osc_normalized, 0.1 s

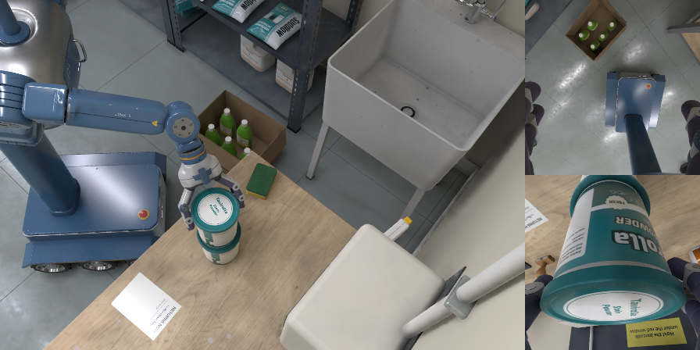R 566 -484 235, 24 -49 -84, 91 42 1, 104, tips 0 -63 145, 12 57 147, -12 60 146. L 547 225 321, 0 0 -100, 0 -100 0, 126, tips 0 75 145, 12 -74 147, -12 -74 147. Camera 613 -935 1223, 6 48 -88, 100 -7 3

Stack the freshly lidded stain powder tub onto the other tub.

[0.000, 0.000, 0.000, 0.000, 0.000, 0.000, -1.00, 0.000, -0.019, -0.003, 0.000, 0.011, 0.000, 0.000, 0.014, 0.000, 0.000, 0.000, 0.000, 0.000, 0.000, 0.000, -1.00, 0.000, 0.000, 0.000, 0.000, 0.000, 0.000, 0.000, 0.000, 0.000]
